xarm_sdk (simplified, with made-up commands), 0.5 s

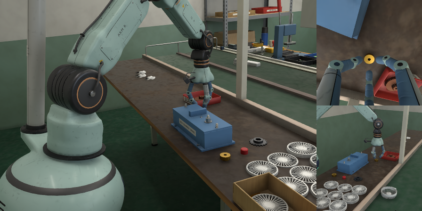R 508 115 47, 0 0 -100, 38 92 0, 38, tips 0 -27 147, 23 14 146, -24 14 147. Camera -306 -776 466, 53 78 -33, 82 -58 -7
arm.set_servo_cartesian([507.8, 115.2, 47.4, 179.9, -0.1, 157.6])
arm.set_gripper_position(228)
arm.move_thumb(0.0, -27.1, 146.6)
arm.move_index(23.1, 13.6, 146.3)
arm.move_middle(-23.7, 13.5, 146.5)

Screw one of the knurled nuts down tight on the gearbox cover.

arm.set_servo_cartesian([506.7, 115.5, 22.2, 179.9, -0.1, 157.6])
arm.set_gripper_position(220)
arm.move_thumb(0.0, -24.5, 146.5)
arm.move_index(21.1, 12.6, 146.3)
arm.move_middle(-21.8, 12.6, 146.5)
